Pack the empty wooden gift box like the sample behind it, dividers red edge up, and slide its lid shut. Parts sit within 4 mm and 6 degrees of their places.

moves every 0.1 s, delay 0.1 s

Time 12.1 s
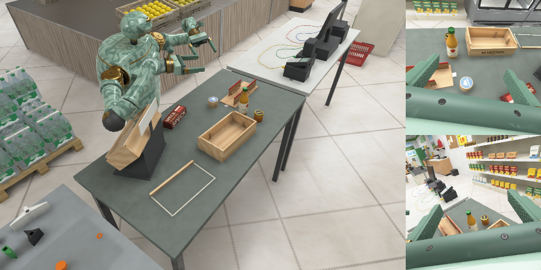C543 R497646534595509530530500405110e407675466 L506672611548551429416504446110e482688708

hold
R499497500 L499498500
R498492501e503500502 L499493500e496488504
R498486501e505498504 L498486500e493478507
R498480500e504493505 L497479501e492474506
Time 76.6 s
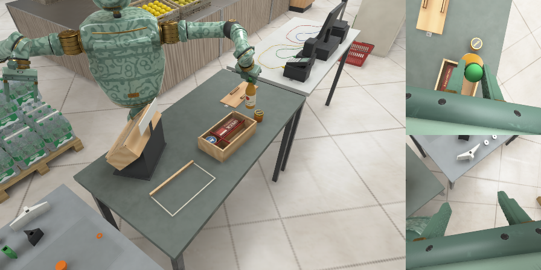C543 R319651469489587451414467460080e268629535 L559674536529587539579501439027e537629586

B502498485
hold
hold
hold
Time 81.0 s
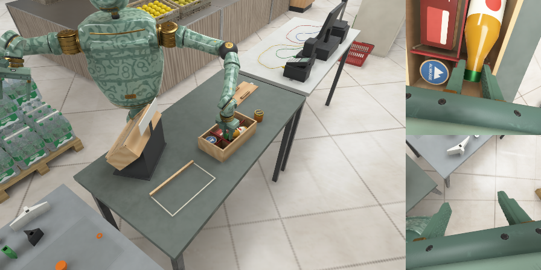C543 R312651473486587452412467465080e265629540 L532729499506600507575500434027e532644561

L507506508
L501508502
L499505500
hold
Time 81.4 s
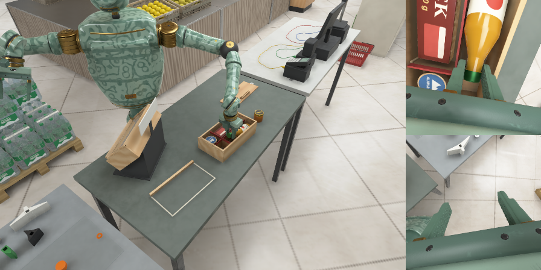C543 R312651473486586452412467465080e265629540 L536732503506600507575500434027e532645563

hold
L500501500
L500504500500499500500
L500507500
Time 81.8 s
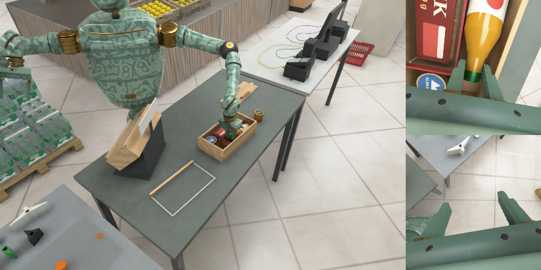C543 R312651473486586452412467465080e265629540 L535733502506600507575500434027e532645563

L501510500500499500500
L501512500500499500500
L501512500
L500512500
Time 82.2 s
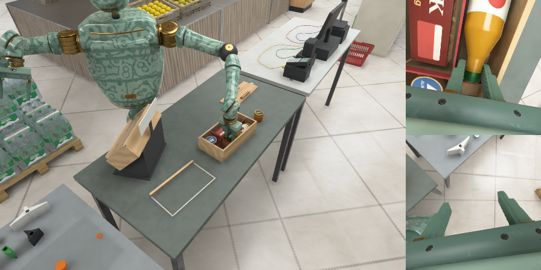C543 R312651473486586452412467465080e265629540 L536737502506600507576500435027e531647561

L500513500
L500512500
L499511500
L499507500
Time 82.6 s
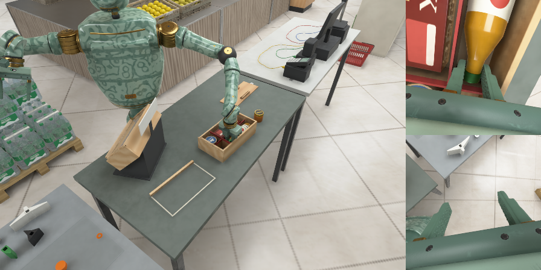C543 R312651473486586452412467465080e265629540 L536743502506600507576500435027e530650559

L500504500
hold
hold
hold
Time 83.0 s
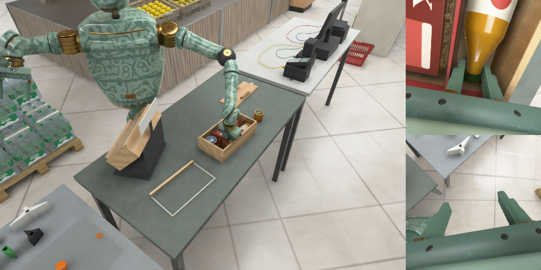C543 R312651473486586452412467465080e265629540 L536746502506600507576500435027e529651558

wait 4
L500499501500500500510
L500499501500500500503
L500496501
L500492500
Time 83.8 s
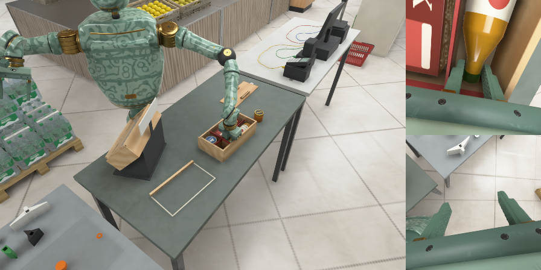C543 R312651473486586452412467465080e265629540 L536745502506600507576500435030e529651558

L500484500
L500474500
L501467500e506483509
L501466501500499500500e506482511
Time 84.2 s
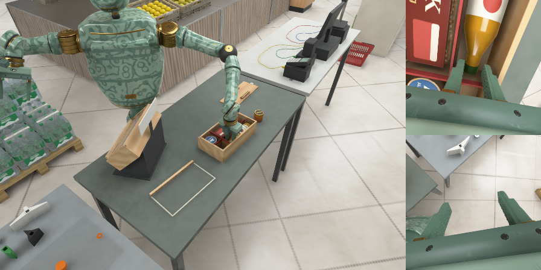C543 R312651473486586452412467465080e265629540 L536737502506600507576500435030e531648561

L505469506498498499500e507485517
L513476514495497497500
L522484523492496495500
L530491533489494493500
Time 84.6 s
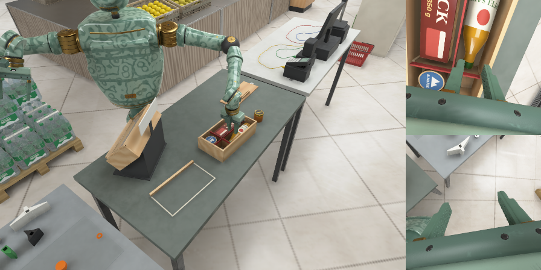C543 R312651473486586452412467465080e265629540 L540725506509600501578494438030e534641569

L535495538488493491540
L536496539489492490540
L536497540493491493540
L535497541496491497521
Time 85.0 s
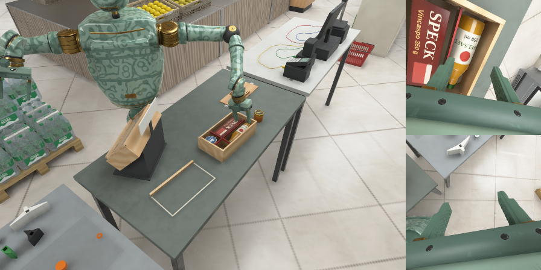C543 R312651473486586452412467465080e265629541 L555723522523597487582474450072e536636590

L535498543500491501500
L534498545504491507500
L532498545506491511500
L531498543506490513500e500502506
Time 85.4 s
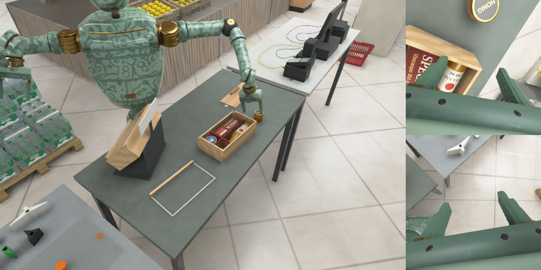C543 R312651473486586452412467465080e265629541 L569722542519598492590479461084e535632603

L528502539505491513500
L522508532504493511500
L514514521503496507500
L506517509501498503500
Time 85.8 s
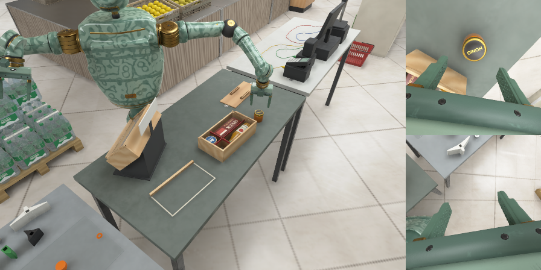C543 R312651473486586452412467465080e265629540 L580724557502600499596498471084e535633602

L501514502
hold
L500501500
hold
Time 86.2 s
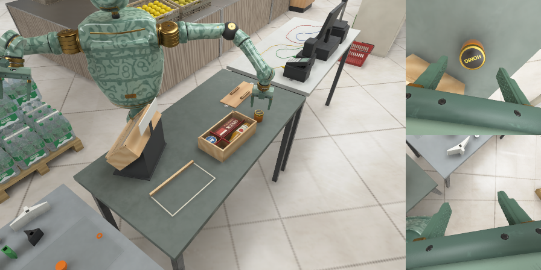C543 R312651473486586452412467465080e265629540 L581729558500600500596500472084e535635599

hold
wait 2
L499500499
hold
hold
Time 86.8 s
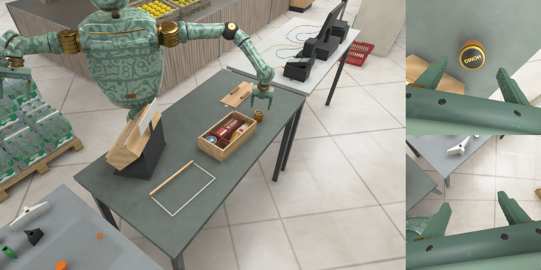C543 R312651473486586452412467465080e265629540 L581729558500600500596500472084e535635599

hold
L500502500
L499505501
L499510501
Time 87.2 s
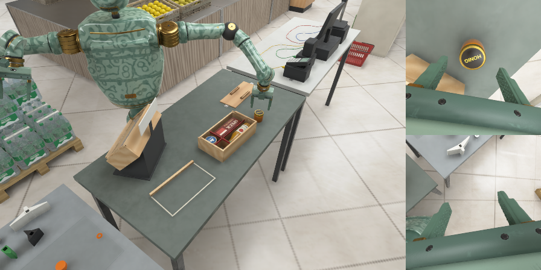C543 R312651473486586452412467465080e265629540 L581729558500600500596500472084e535635598

L500514501
L500516501
L499516500
L500512501
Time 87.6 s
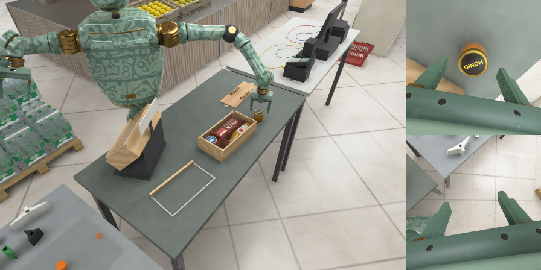C543 R312651473486586452412467465080e265629540 L581736558500600500596500472084e536637595

L500507501
hold
hold
L500500500500500500463
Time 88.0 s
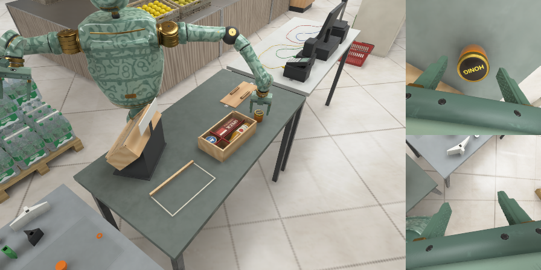C543 R312651473486586452412467465080e265629540 L581738558500600500596500472084e536638593

hold
hold
hold
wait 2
L500493500
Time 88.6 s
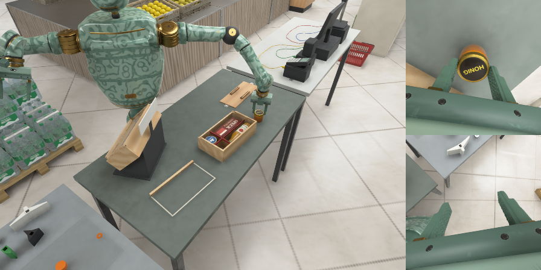C543 R312651473486586452412467465080e265629540 L581739558500600500596500472052e536638592

L499485499
L495474496500501500500
L490465493500502501500
L483460487500503501500
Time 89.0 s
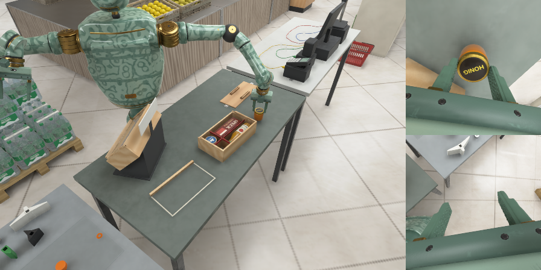C543 R312651473486586452412466465080e265629540 L580733557500600500596500472052e536636597

L476461480500505500500
L472465475500505500500
L471471471500504500500
L470480466499503500500
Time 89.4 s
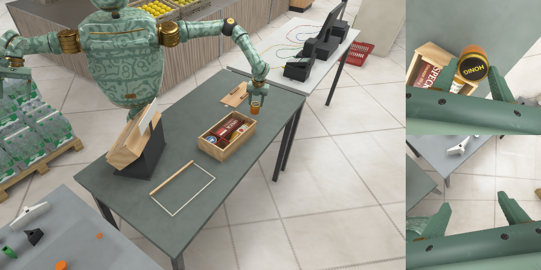C543 R312651473486586452412466465080e265629540 L571717550500600500594500466052e534631604

L469488460
L470494458499500501500
L469497456498499501500
L469497456498495500500
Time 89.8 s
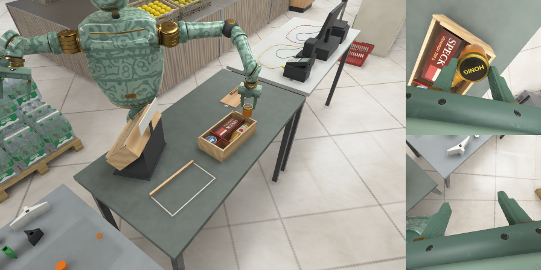C543 R312651473486586452412466465080e265629540 L558711533500600499593499464052e535632598

L468497457499490500500
L467497458500485501500
L466498459500480501500e500505462
L466498459500477500500e497503460
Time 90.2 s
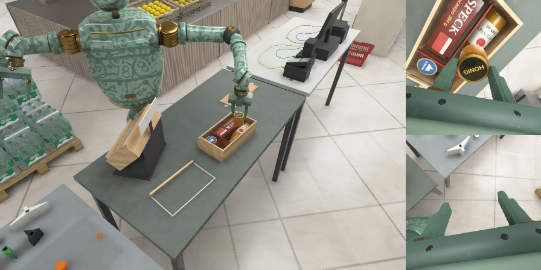C543 R312651473486586452412466465080e265629540 L544710514500600498597499477052e536636585

L467496459501476500500e494505458
L466499462501476501500e492506460
L469501465500478501500
L480508477500486501500
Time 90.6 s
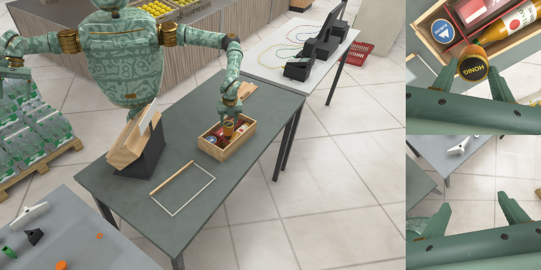C543 R312651473486586452412466465080e265629540 L530709496500600500599500512052e534638567

L491514490500494500500
L498511498500498500500
hold
hold
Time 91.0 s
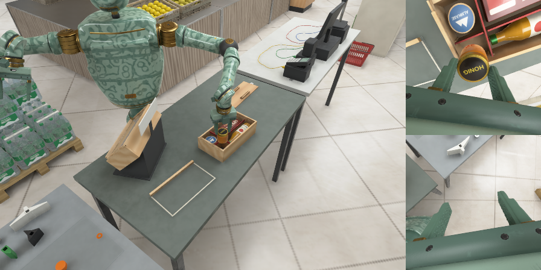C543 R312651473486586452412467465080e265629540 L524714490500600500597500526052e531640559

hold
hold
hold
L501499502
hold
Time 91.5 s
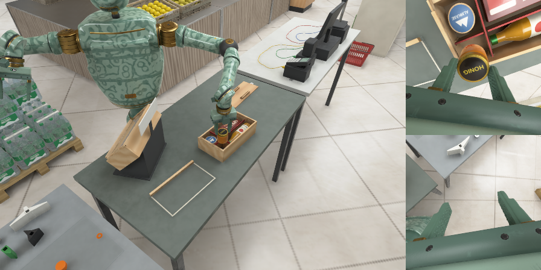C543 R312651473486586452412467465080e265629541 L524714490500600500597500526052e531641559

hold
hold
L500502500
L500507500
